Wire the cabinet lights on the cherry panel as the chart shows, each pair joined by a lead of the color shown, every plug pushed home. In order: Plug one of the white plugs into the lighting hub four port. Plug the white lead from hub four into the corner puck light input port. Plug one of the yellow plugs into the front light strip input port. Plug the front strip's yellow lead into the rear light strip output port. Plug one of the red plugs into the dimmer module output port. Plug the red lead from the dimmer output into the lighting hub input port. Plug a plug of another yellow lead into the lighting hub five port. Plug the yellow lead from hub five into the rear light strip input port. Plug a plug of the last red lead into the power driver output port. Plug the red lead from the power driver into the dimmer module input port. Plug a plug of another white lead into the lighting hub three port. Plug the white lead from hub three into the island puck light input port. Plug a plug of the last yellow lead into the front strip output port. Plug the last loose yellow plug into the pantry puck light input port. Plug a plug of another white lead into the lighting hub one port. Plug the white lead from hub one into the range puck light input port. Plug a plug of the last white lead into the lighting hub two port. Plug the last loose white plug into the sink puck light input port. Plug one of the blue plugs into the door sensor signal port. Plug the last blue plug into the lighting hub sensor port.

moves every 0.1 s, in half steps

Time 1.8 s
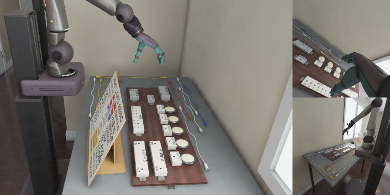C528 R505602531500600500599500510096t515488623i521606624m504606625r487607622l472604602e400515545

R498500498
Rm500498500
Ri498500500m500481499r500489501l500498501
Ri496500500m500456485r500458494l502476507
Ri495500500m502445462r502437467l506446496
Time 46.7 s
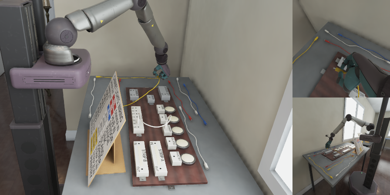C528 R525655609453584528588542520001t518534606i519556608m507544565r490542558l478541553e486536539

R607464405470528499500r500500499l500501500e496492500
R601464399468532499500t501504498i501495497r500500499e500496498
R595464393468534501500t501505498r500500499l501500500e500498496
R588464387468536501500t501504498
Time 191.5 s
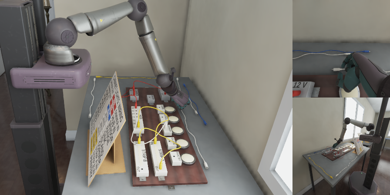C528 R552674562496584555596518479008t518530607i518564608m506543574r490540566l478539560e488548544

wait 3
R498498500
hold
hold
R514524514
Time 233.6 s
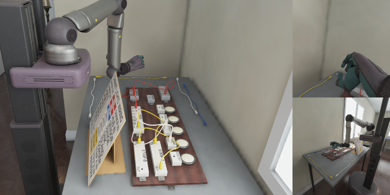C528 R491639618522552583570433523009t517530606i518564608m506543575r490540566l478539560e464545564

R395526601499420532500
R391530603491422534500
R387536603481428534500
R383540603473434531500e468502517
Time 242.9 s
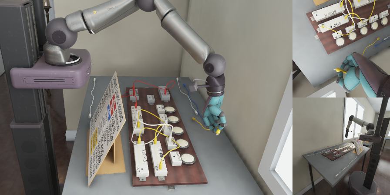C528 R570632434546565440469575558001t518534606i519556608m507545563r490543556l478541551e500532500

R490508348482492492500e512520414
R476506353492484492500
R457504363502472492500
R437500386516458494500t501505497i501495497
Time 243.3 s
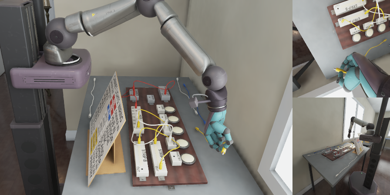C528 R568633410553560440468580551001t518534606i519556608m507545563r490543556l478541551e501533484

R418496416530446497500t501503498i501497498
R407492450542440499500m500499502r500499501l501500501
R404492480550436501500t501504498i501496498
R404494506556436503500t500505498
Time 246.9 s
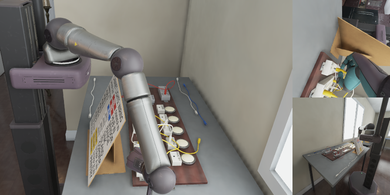C528 R503667434529550581407496536001t518534606i519556608m507544565r490542558l479541553e486572433

R498510504
R498512502
R498512502500500498500
Re494508494
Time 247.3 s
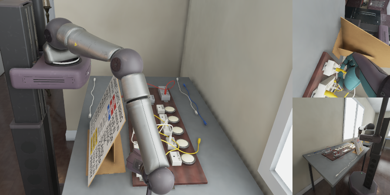C528 R503668435530550581407498536001t518534606i519556608m507544565r490542558l479541553e486573433

hold
hold
hold
hold
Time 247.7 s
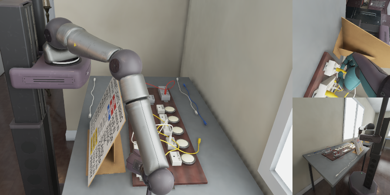C528 R503669435530550581407498536001t518534606i519556608m507544565r490542558l479541553e485573432

R498502500
Rt500507496i501494497m500500501r500500501
R498504502t501512493i502489494
R500504502t502517490i503484490m500500499r500500499
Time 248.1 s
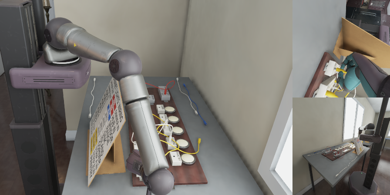C528 R503669435530550581407498536000t517535606i519556608m507544566r490542559l479541553e485574432

R500506502t503520488i504481487l500500499
R500506502t503521487i505479486m500501498r499501498l500501498
Rt504522486i505478484m500501498r499501498
Rt504522486
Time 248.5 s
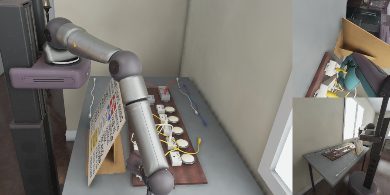C528 R503670435530550581407498536000t517536606i518556608m507545564r490543557l478542552e485574432

Ri505478483
Rr500500499
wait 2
R500508500
R500512500
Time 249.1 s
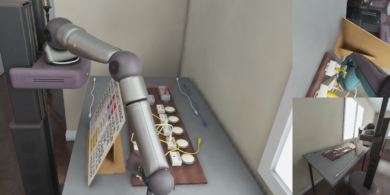C528 R503670435530550581407498536000t517536606i518556608m507545563r490543556l478542551e485575432

R500516500
R498516498
R498516498
R498512498
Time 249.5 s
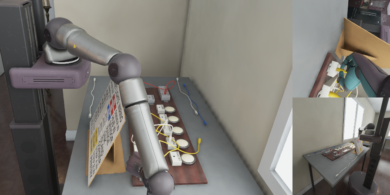C528 R503672434530550581407498536000t516536606i518556609m507545563r490543556l478542551e484577432

hold
hold
hold
R498504500t502512494i502488493
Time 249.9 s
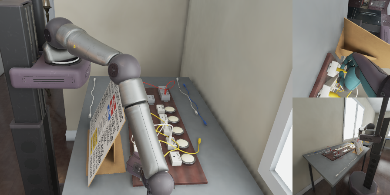C528 R503672434530550581407498536000t516536606i518557609m507545563r490543556l478542551e484577432

R498500502t501500500i500499500
R498498502t500498500i498502500
R498496502t501496500i495503499
R494484490t500490500i497510498m500499503r500499502l500499501
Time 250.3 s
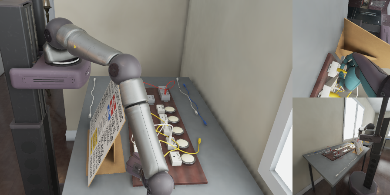C528 R503672434530550581407498536003t516534606i519559609m507545563r490543556l478542551e485576432

R487472474t501491500i498511498m500499506r500500504l500500503
R479458453t501496500i499506499m500498507r500499503l500499504
R475448441498502500500t501500501m500499507r500498506l501497504
R487446442492514504500r500498505l501498505
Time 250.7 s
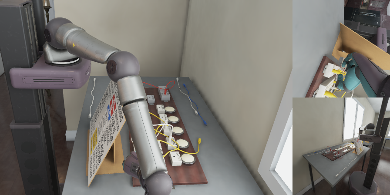C528 R501666428530550581407498536014t517527606i517568607m507543571r490541560l478540555e483573430

R503448450486526506500i500499500m499500503r500499505
R523444457478540511500r500500502
R537438459472552515500r500500502l500500502
R555432463465560521500e498394510
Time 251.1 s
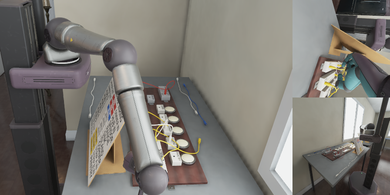C528 R504658420542560568415498553013t517527607i517567607m506543573r490540565l479539559e481563428

R569428472463566525500t500502500m500501501
R582430484463568531500t501504499i501496499m500501500r500500499l501500499
R590436498467570535500t500502499i500497500m500500501r501500500l501500500
R598446514471572537500t501505498i501495498m500500499r500500499l500500499
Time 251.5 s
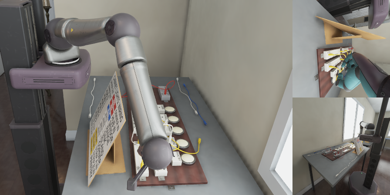C528 R517648415550579537440500580009t517530606i518564607m506544574r490540565l479539559e483546434

R599456528477574537500t500499500i500500501m500500501r500500501l500500501
R599468540485576536500t501503499i501496499m500500499r500500499l500500499
R597478552491578536500t500497501i500501501m500500501r500500501l500500501
R595488560495578536500t500499501e530470569
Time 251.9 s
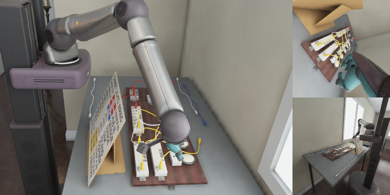C528 R533643419541591508478501598006t518532605i518562607m506543573r490540565l479539559e489537446

R592494568499578536500i499502501
R586504576505578534500
R582512580507578532500
R576520586511578532500l501500499
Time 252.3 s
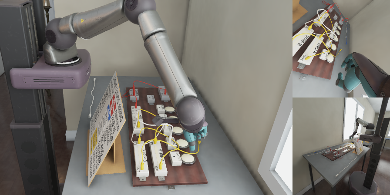C528 R547644430522597495521500598009t518530606i518564608m506543574r490540566l478539560e494534457

R570526588513580532500
R562534592515580530500
R556538593517578530500
R550542593519578530500
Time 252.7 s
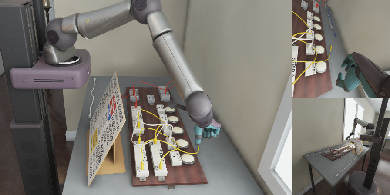C528 R557649444502600498561501579009t518530606i518564608m506543574r490540566l479539559e499536467

R546546595523576529500
R540548595525578529500
R534550595527576527500e517526544
R526550593527576527500e517528542
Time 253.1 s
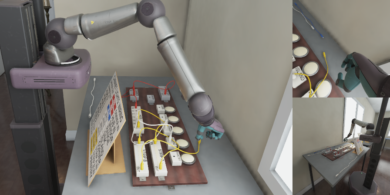C528 R564657460487598514588505546009t518530606i518564608m506543574r490540566l479539559e503541476

R520552591529576527500e513526538
R510554586531576525500
R504554584534574519500
R494554574532570513500
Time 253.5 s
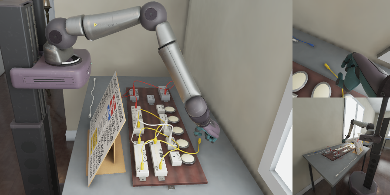C528 R567665475484592537599514508009t518530606i518564608m506543574r490540566l479539559e504545481

R486550564528562507500
R483542548524552503500
R481534536518540498500
R485522522512526498500
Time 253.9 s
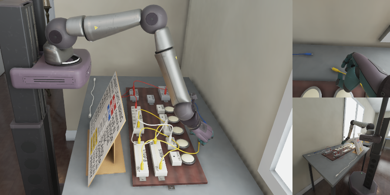C528 R565672485496585553596517479009t518530606i518564608m506543574r490540566l479539559e505547481

R492512512
hold
hold
hold
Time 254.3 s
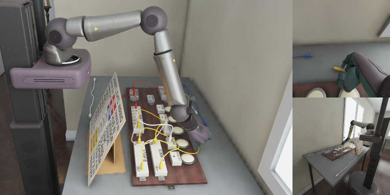C528 R565674486500583556595518474009t518530606i518564608m506543574r490540566l479539559e505548480

hold
hold
hold
R498498502
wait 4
R514522512
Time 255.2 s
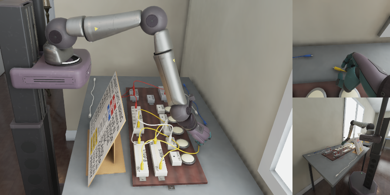C528 R565674487500583555595518474009t518530606i518564608m506543574r490540566l479539559e505548481

R527546523
R525554523
R516544512498500500500t500505500i501495500
R504530504
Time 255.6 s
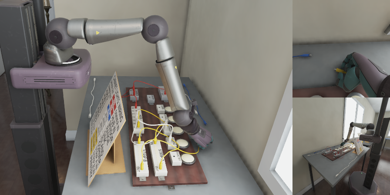C528 R568682490499583555595518474005t518532607i518562608m506543574r490540566l479539559e507556482

R500520500i501495500
Ri500495500
Rt500501500i500495500
Rt500501500i500495500
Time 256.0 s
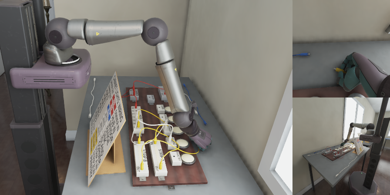C528 R569683490500584555595517474000t518535607i518557609m506543574r490540566l479539559e507558482

Rt500499499i500499499
Rt500502497i501497497m500500498r500500498l500500499
Rt500505496i501495496m500500497r500500497l500500497
R498492498502504500500t501506497m500500497
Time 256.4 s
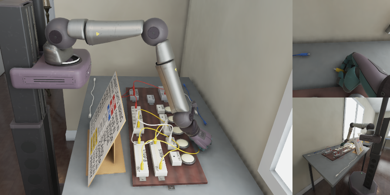C528 R569684489500584554595517474001t518534606i519557608m506543572r490540564l479539557e507558482

R502476492502510498500t500507497i501493496m500500497r500500497l501500497
R515458478500520494500m500500497r500500497
R533448459496530488500t500505498i501495498m500500497l501501498
R549456441492538484500t500503499i500496499m500500497r500500497l500500498
